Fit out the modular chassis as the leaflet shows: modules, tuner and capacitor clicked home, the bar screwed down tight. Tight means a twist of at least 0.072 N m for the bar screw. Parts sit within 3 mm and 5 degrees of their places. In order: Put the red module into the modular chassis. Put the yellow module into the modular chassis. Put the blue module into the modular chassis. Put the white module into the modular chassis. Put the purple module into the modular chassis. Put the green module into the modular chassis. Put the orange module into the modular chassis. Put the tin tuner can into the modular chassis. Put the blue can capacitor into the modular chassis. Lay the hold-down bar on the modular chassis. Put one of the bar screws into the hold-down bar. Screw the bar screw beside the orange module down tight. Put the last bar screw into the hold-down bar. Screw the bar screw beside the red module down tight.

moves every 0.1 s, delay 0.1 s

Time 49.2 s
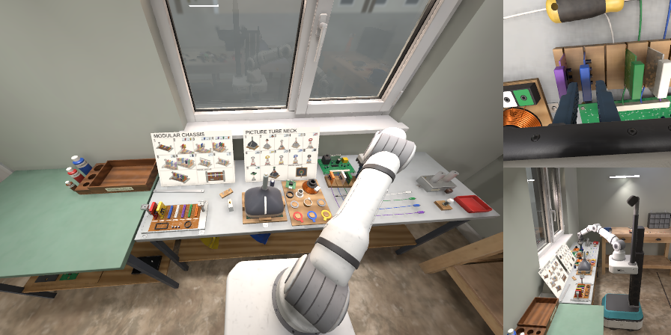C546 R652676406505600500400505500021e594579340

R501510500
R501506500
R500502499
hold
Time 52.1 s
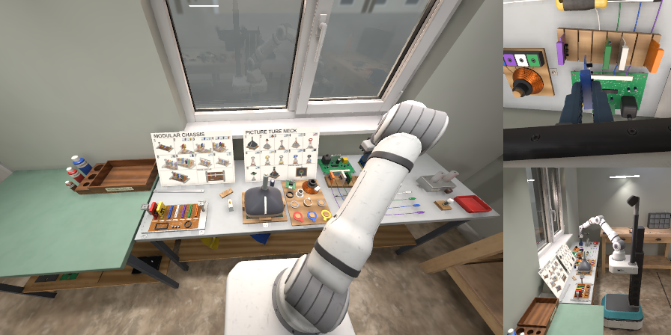C546 R637643403516596521403520485011e578544324

R445462488517483483500
R443464487514482485500
R440468486508481489500
R439471485501481493500
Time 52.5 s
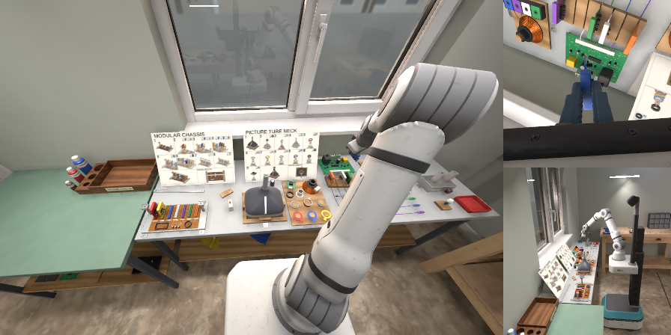C546 R614628398527585545416544468011e558525305

R437472485497480495500
R435474485495479495500
R434477484494478495500
R434479484494478496500
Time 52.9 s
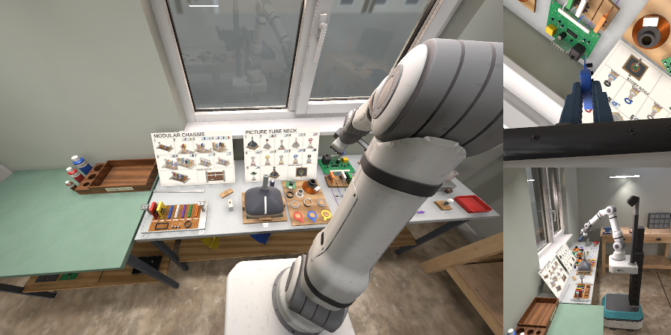C546 R588617392521585548433549443011e545518290

R433481485495477496500
R432483485495476496500
R431486485496475496500
R431488485496474496500
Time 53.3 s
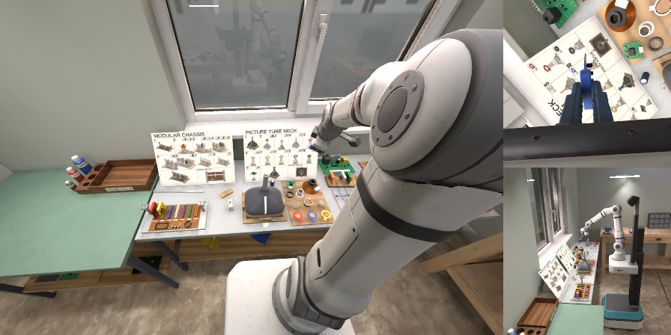C546 R561610385511587548459548423011e537516276

R430490486497474496500
R429492486497474496500
R428495486498474497500
R428497486498473497500
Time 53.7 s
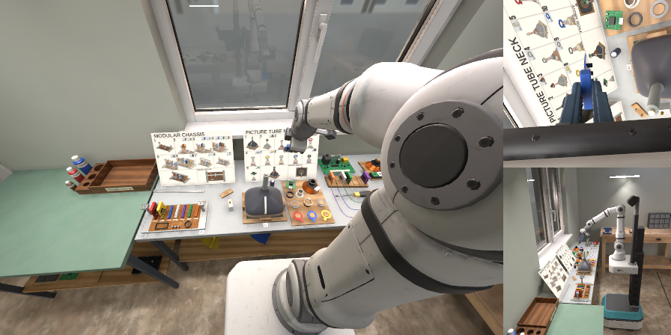C546 R532606379500588548493548412011e535515266

R428500487499473497500
R428502488500473497500
R428505488501473497500
R428508488501474497500
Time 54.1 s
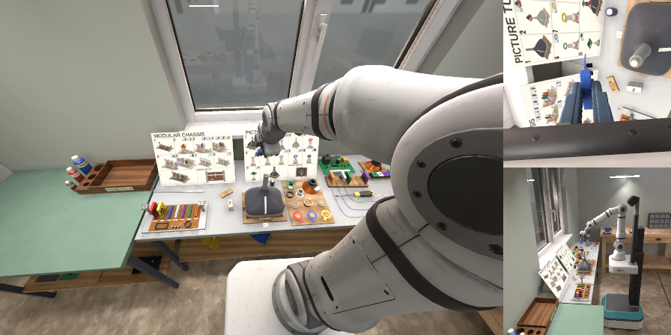C546 R504607374487588546528548417011e536515266

R428511488501474497500
R428513489502474497500
R429515489502475497500
R430517489503476497500
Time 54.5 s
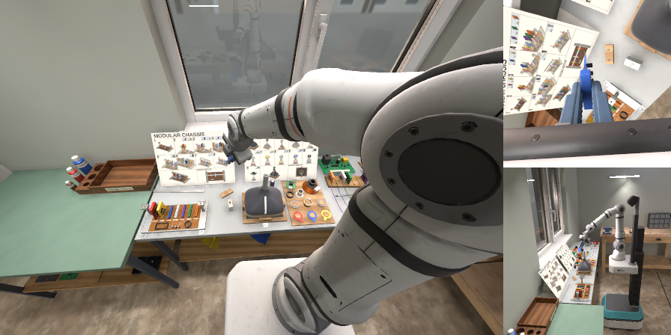C546 R475612369476587542558548434011e532516274

R430520490503476498500
R430522490504477498500
R431525491504478498500
R432527491504478497500
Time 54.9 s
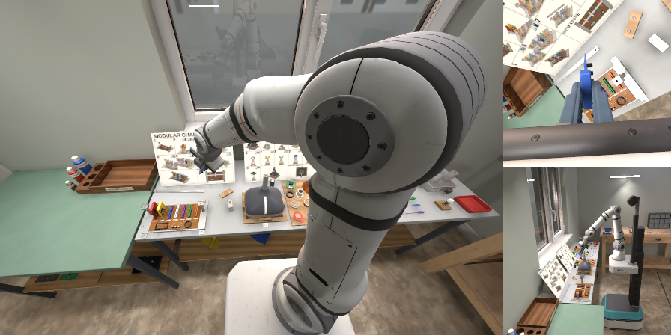C546 R448620364467586538577548459011e520518284

R434529491501479495500
R436531490497480490500
R439536490492482485500
R442540489488482480500
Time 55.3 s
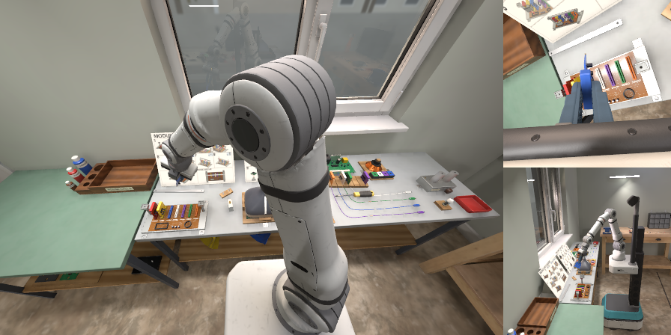C546 R422633360469592526591536481011e500526296

R448545490486483478500
R454549490486484478500
R465555492488486482500
R476560494492488488500
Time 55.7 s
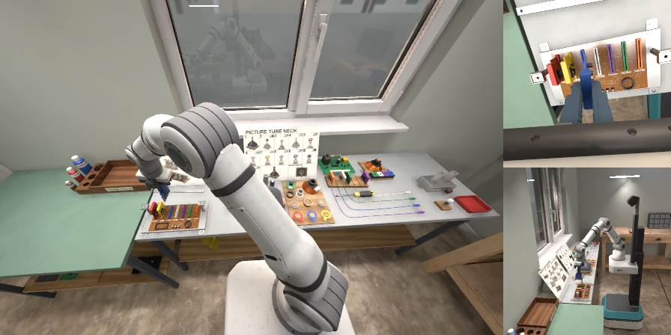C546 R403653356495600503600505500011e474548308

R488554498496492494500
R496542499
R499524500
R501510500
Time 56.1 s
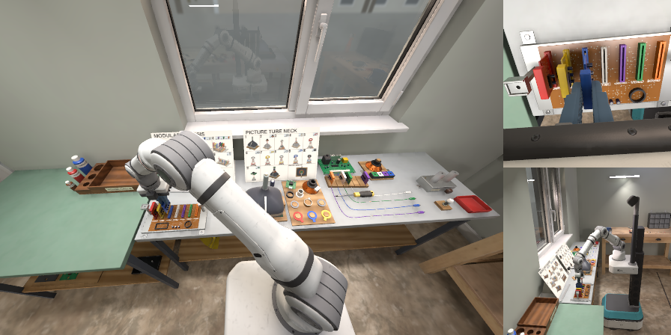C546 R400671355501600499600499507011e465560313

R500501500
hold
hold
R500501500
R500504499
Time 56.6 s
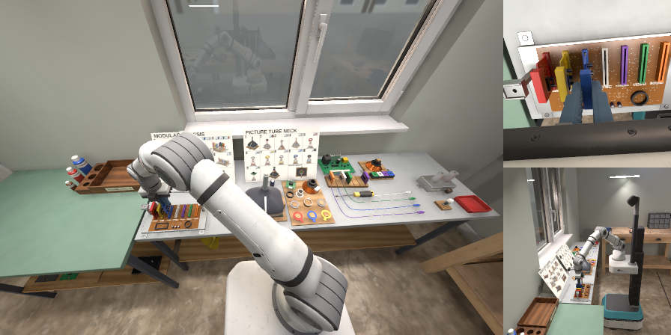C546 R400671355500600499600500506011e465560313

R500506499
R500506499
R500505500
R500505500
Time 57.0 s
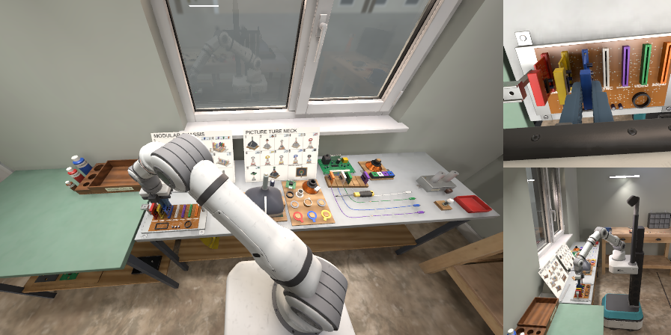C546 R400674355500600499600500506011e464561313

R500505500
R500505500
R500507500
R500508500
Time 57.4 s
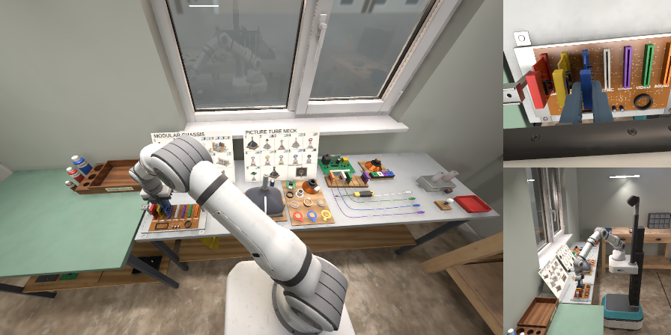C546 R400675355500600499600500506011e464562314

R500509500
R500510500
R500511500
R500513500
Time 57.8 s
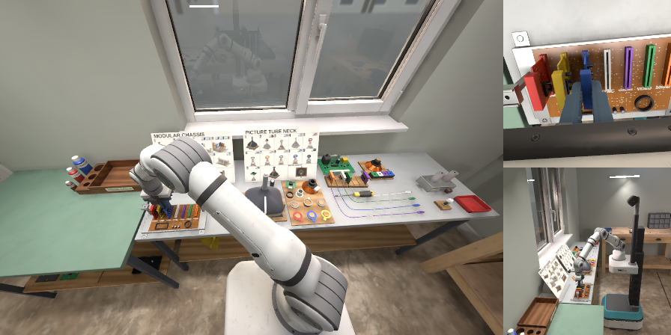C546 R400677355500600500600500506011e463564314

R500512500
R501514500
R500501500
hold
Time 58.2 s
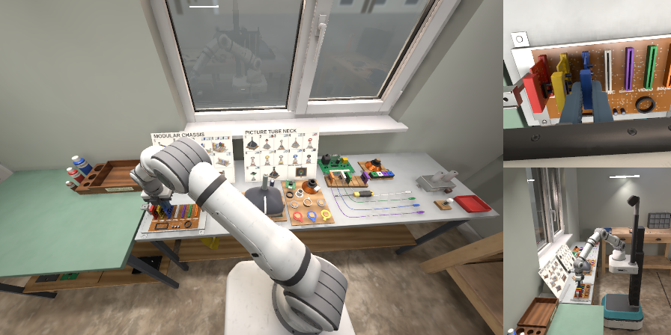C546 R400677355500600499600500506011e463564314

hold
hold
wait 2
R501499500
R501498500
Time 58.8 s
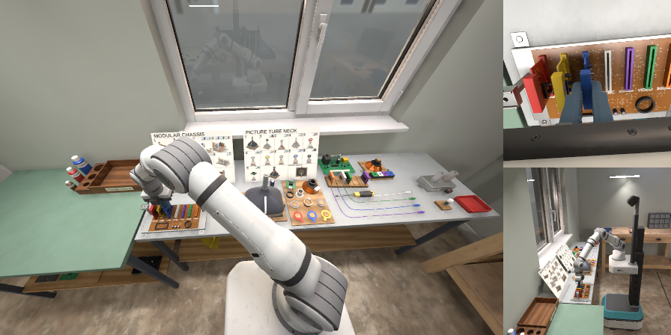C546 R400677355500600500600500506011e463563314

hold
R501497500500500500500
hold
hold
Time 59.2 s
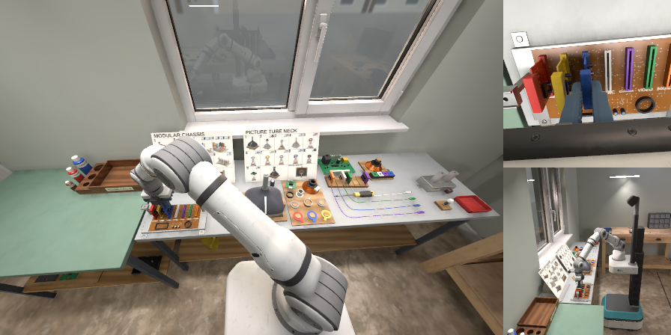C546 R400677355500600499600500506011e464563314

R500499500
hold
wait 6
R500500500500500500510
hold
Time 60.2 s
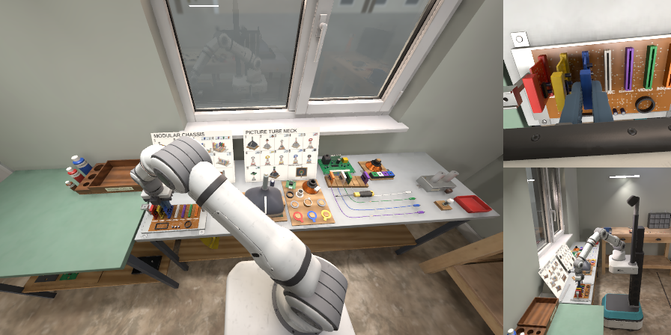C546 R400677355500600499600500506011e463563314

hold
hold
hold
hold
R501484500
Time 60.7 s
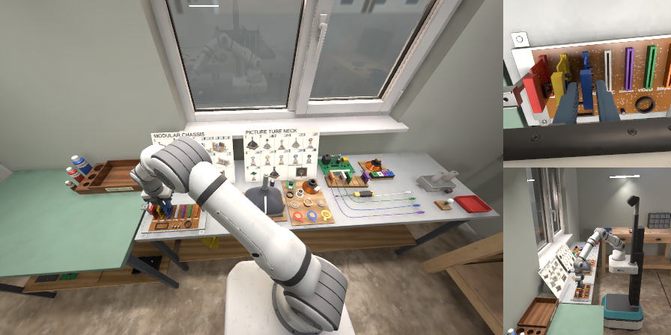C546 R400677355500600499600500506021e463563314

R503468500501501500500
R515454503503506503500
R529452505504510506500
R540451508507513512500
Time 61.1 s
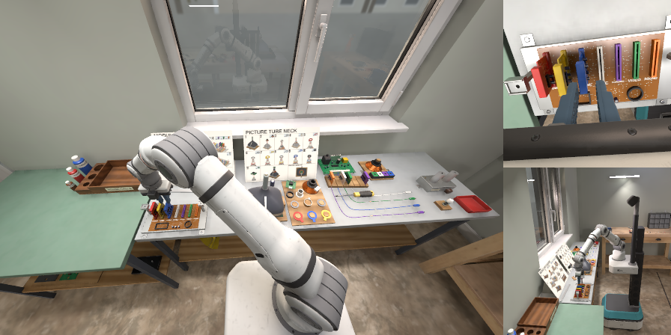C546 R406661356496600503600504499021e472550310

R544454509510515516500
R546456509512517518500
R547457510512518519500
R549459511511518519500
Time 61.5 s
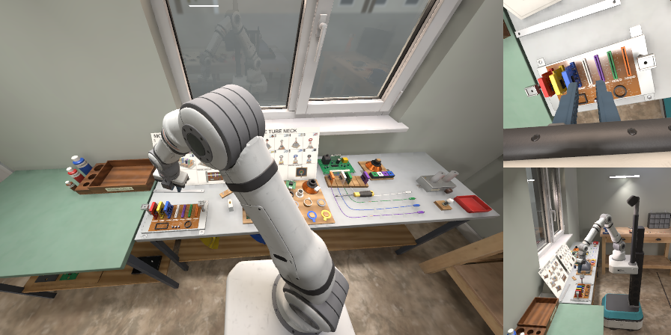C546 R424643360474594522593530479021e495530300

R551460511509519517500
R553463511505520512500
R555465510500521508500
R557467510496522505500
